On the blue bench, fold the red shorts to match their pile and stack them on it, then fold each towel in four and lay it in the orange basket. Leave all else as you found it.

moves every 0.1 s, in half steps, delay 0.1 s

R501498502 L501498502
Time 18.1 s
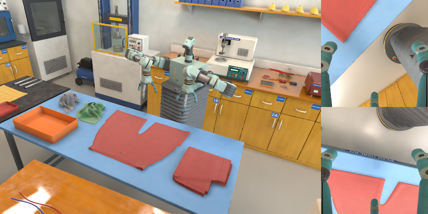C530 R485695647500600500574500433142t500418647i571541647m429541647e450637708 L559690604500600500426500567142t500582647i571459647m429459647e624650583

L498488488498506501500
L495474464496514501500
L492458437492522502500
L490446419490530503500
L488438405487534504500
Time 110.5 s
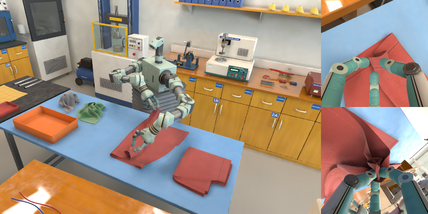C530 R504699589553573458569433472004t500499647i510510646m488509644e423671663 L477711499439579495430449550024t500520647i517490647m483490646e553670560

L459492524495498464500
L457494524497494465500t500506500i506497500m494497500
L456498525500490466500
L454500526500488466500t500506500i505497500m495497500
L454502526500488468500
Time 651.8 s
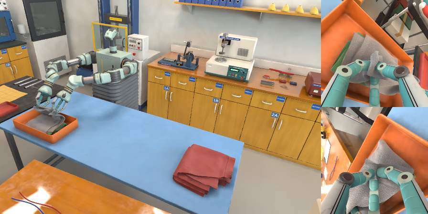C530 R299703588479565427526575560006t500495645i509508646m487506645e291669699 L332703575455567440447427458006t500506646i509491646m488493642e427655629

R485508467493500504500 L485510461491500505500
R486510469493500504500 L488510462491500505500
R486512471492500502500 L488512464491500505500
R487512473492500502500 L489514466491500505500
R487514475493502504500 L490514470491500505500
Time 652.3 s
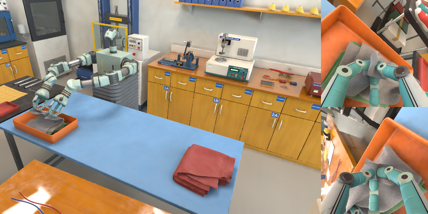C530 R296706581478561424524579557006t500495645i509508646m487506645e295672696 L329705567453562437449423462006t500506646i509491646m488493642e423660630

R488514477493502504500 L491514471491500505500
R491514480493500504500 L491514473492500502500
R492512482 L494514477492500502500
R494508489494500502500 L496510487
L500504494
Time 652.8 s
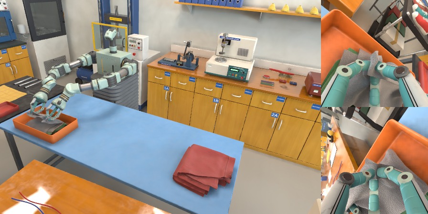C530 R294709576477558422522582553006t500494645i509508646m487506645e298676693 L327709561452558434450420466006t500506646i509491646m488493642e419665631

hold
hold
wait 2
R499500503 L503502503
R498504501 L503506501
R497506499 L503510501499500503500
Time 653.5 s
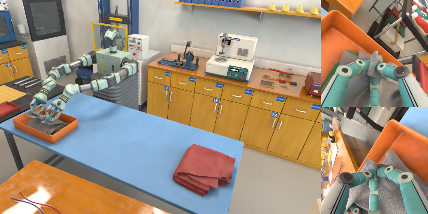C530 R294709576476556421522582552006t500494645i509508646m487506645e299677693 L326709560452557433451420467006t500506646i509491646m488493642e418667631

R499508498 L502512499
R499508498499500503500 L502512499
R499508498 L502512499
R497508499 L503512501
R497508499 L503512501498500501500
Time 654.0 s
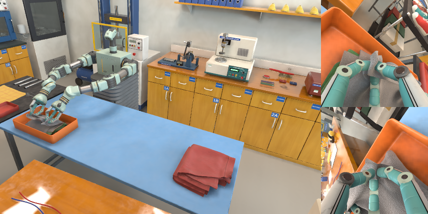C530 R293711575476556421522583552006t500494645i509508646m487506645e300678692 L326712559451556433451419467006t500506646i509491646m488493642e417669632

R498510501498500501500 L503512501
R500510500 L502512499499500503500
R500510500 L504514499499500503500
R499508498498500501500 L504512499
R497508499 L504512501
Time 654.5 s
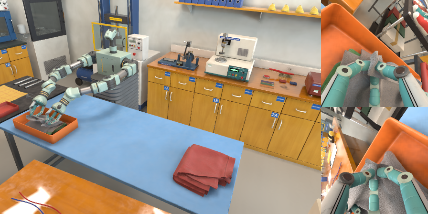C530 R293714574476555420521583551006t500494645i509508646m487506645e301680692 L326715558451555433452418468006t500506646i509491646m488493642e417671632

R497508499 L504512501498500501500
R497508499498500501500 L503512501
R497508499 L504514499499498503500
hold
R501502502
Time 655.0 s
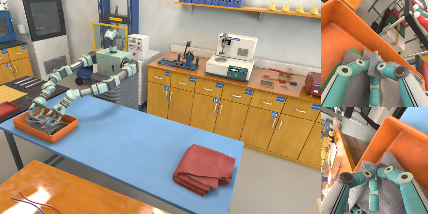C530 R292716573476555420521584551006t500494645i509508646m487506645e302681691 L326718558451555432452418469006t500506647i509491646m488494642e416673632

L505500503498500501500
hold
hold
hold
hold
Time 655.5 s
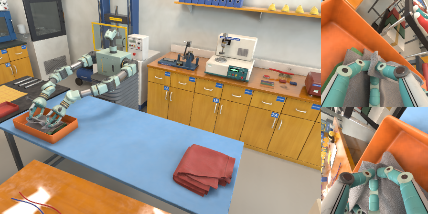C530 R292717573476554420521584550006t500494645i509508646m487506645e303682691 L326719558451554432453417469006t500506647i509491646m488494642e416674632

Rt500523483i470480473m530484476 Lt500475481i467522471m524513483
Rt500507494i485489490m517492491 Lt500491493i484513489m512507496
Rt500493500i500498499m503500500 Lt500506499i500503499m501500504
Rt500491502i504500501m500502502 Lt500508500i504500500m499498505
Rt500492502i504501501m500503502 Lt500506499i504499500m499496503
R503496503499500503500t500492501i506502501m498503501 Lt500505500i505498500m499496502
Rt500494500i505503500m496503500 Lt500506500i506497500m496495501
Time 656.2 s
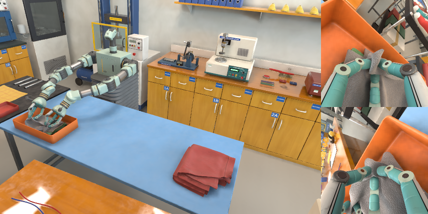C530 R292717573476554420521584550015t500484647i513507646m487508647e303682691 L326719557451554432453417469015t500516646i513492646m486493647e416675632

Rt500497500 L501494504t500504500i504498500m495495501
R503496503500500500500m497501500 Lt500502500m495496500
Rt500498500i503502500m497501500 Lt500502500i502499500m495496500
Rt500496500i504503500m496502500 Lt500504500i504498500m493496499
R501494504m496502500 L502494506m493496500
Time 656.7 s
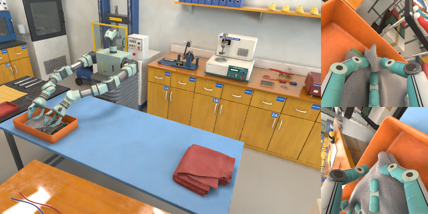C530 R292717573476554419520584550026t500479647i518510646m482510647e303682691 L326719557451554432453417469027t500521646i518490646m481488647e416674632

hold
R502494506t500498500i502501500m498501500 Lt500503500i503498500m494497500
Rt500497500i503501500m497502500 Lt500503500i503498500m495498500
R504494505t500497500 L503496503t500503500
hold
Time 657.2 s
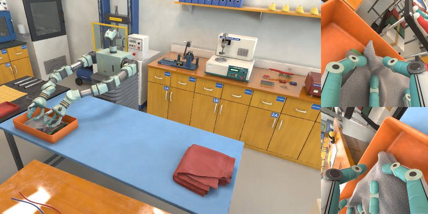C530 R292716573476554419520584550035t500474647i522513646m478513647e302682691 L326718557451554432453417469039t500526646i523487646m474485646e416674632

Rt500498500i502501500m498501500 Lt500502500i502499500m497499500
Rt500498500
R501494504 L502494506
R501492504 L502492506m499499501
R501490504 L502490506
R501486504 L503486503m500500501
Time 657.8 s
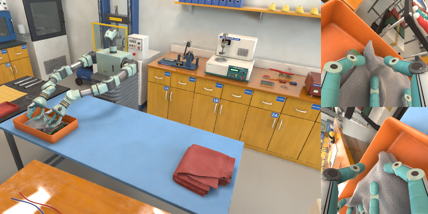C530 R292716573476554419520584550041t500471647i524514646m476514647e302681691 L326718557451554432453417469043t500528646i525486646m473484646e416674632

R503480503 L503480503m501500501
R503472503 L503472503
R503466503 L503466503m502501500
R501468504 L504470505
hold
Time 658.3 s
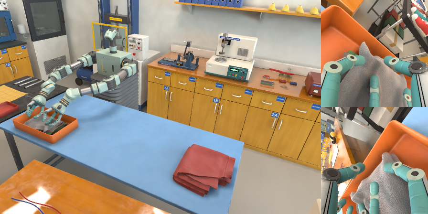C530 R292712573476554419520584550041t500471647i524514646m476514647e302679691 L326714557451554432453417469042t500528646i525486646m474485647e417672632

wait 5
R504496505
hold
R504496505
hold
hold
R504486511502500499500t500498500i502501500m498501500 L508484506502500499500t500502500i502499500m499499499
R504474518505500496500t500496500i504502500m496502500 L511470507505500496500t500504500i504498500m497498499
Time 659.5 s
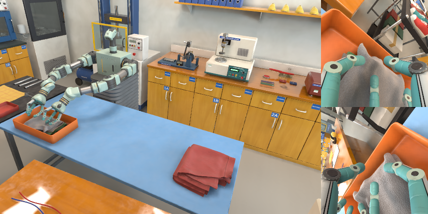C530 R292710573476554420520584550041t500471647i524514646m476514647e301678691 L326712557451554432453417469042t500528646i525486646m475485647e417670632

R505460528507500496500t500496500i504502500m496502500 L516452510507500496500t500504500m497498500
R508454531510500492500i503502500 L517444513509500495500t500503500
R511450534513500494500 L517440520513500494500i501499500
R515448533515500493500 L517442526515502493500
R517448532515500493500 L516442530516502491500
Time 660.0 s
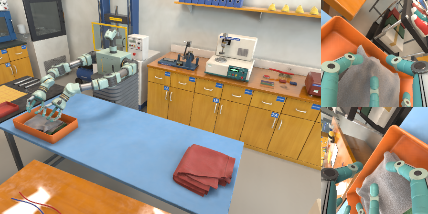C530 R292704577477559422523581554050t500467647i529516646m472516647e298673693 L328705559452558434451420465050t500533646i529484647m472483647e419664631

R517450532515500493500 L518446534516500491500e504450505
R515454533515500493500 L518452536515500493500e501452502
R516460529513500494500 L518458534513500494500e505462503
R511470522509500495500 L514470525509500495500e503476503
hold
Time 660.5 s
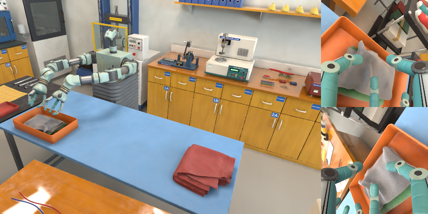C530 R295696583480567428527574561050t500467647i529517646m471516647e296665695 L331696565455567441447426458050t500533646i529484647m472483647e422654631

hold
L501498504502500499500
hold
L501496504
hold
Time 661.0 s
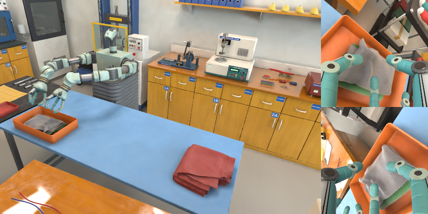C530 R296694584481568430528573563050t500467647i529517646m471516647e296663695 L332694566456569442446429456050t500533646i529484647m472483647e422652631

R504496505t500497500i502501500m498502500 L504496505t500503500i502499500m497499500
R504492513503498501500 L510490511502500499500
R504484524504498501500t500496500i503502500m497502500 L519484519504498499500t500504500i503498500m496498500
R505478536507498502500t500496500i504502500m496502500 L525476525506498498500t500503500i504498500m497498500
R505474542509498501500 L531472530505496496500t500503500i504498500m497498500
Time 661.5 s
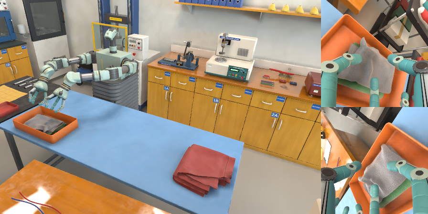C530 R296693586481569430527572564057t500463647i531518646m469518647e295662696 L333693568456570443446429455056t500537646i531482647m469482647e423651631

R509472547511496501500t500495500i505503500m495503500 L534472533507496496500t500505500i505497500m496497500
R508470550511496501500t500497500i503502500m497502500 L537472536507496496500t500504500i503498500
R509472552511496501500t500494500i506503500m494503500 L538472538509498495500t500506500i506497500m494497500
R507472554511496503500t500497500i503502500m497502500 L540472539510496497500t500503500i503498500m496498500
R509472558511496503500t500492500i507504500m493504500 L541470541510496497500t500507500i507496500m493496500
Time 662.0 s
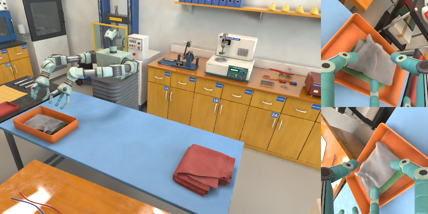C530 R297688595482573435525568569070t500457647i537521646m463521647e290657700 L340688574460573445445433451070t500543646i537479647m463478647e430645630

R509472560513496502500t500497500i503502500m497502500 L543472543509496495500t500504500i503498500m497498500
R507472561513496502500t500491500i508505500m492504500 L544472545509496495500t500509500i508495500m492496500
R508474563513496502500t500497500i503502500m497502500 L546474544511496494500t500503500i503498500m497498500
R506476563511496501500t500490500i509505500m491505500 L548476543511496494500t500510500i509495500m491495500
R507476565511496501500t500497500i503502500m496502500 L548478543511496494500t500503500i503498500m497498500
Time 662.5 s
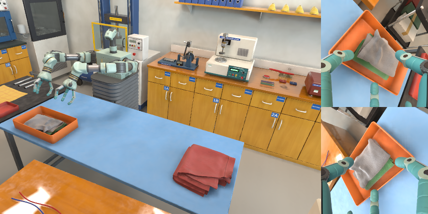C530 R299684606482578440522562575087t500449647i544526647m456526647e286651706 L348684582463578449445438445087t500551647i544474647m456474647e437639630

R507476565510498499500t500489500i509505500m490506500 L548478545509498495500t500511500i509495500m491495500
R507478565512498498500t500496500i503502500m496502500 L548478545509496495500t500503500i503498500m497498500
R507478565512498498500t500489500i510506500m491505500 L550478543509496495500t500511500i510494500m490494500
R506480563510498499500t500498500i503502500m498501500 L550480543511496494500t500502500i503498500m497498500
R506482563510498499500t500490500i509505500m491505500 L547482541511498496500t500510500i509495500m491495500
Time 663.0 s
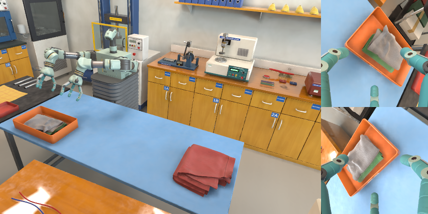C530 R300680618484582446521557580111t500436647i554532647m446531647e282646713 L357680590467582453444443440110t500563647i554468647m446469647e445634631

R505484561510498499500t500498499i502501499m498501499 L547484541510498497500t500502499i502499499m498499499
R505484559511498501500t500491499i508505499m491505499 L545484540509498495500t500510499i508495499m492495499
R504484558510498499500t500498500i502501500m498501500 L545486540509496495500t500502500i502499500m498499500
R503486556510498499500t500490500i509505500m491505500 L542486539509496495500t500510500i509495500m491495500
R503488554508498499500t500499500i501501500m499501500 L541488535507496496500t500501501i501499500m499499500
